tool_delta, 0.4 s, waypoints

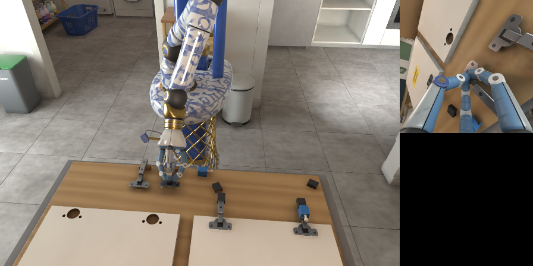R -94 692 646, -6 72 -69, 6 69 72, 1, tips 0 -1 143, 11 4 145, -11 4 145. Base. Camera 1549, 0 62 78, 100 0 0

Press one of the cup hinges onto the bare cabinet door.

R517427541500500500499t500507497i485493491m515493491 B500500500
